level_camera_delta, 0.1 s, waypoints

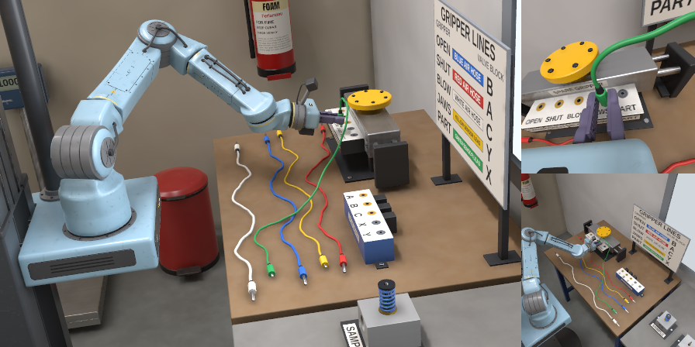R 109 731 1793, 97 24 9, 10 0 -100, 13. Camera 870, -5 43 90, 99 11 0

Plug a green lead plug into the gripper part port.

R500502498501500501487
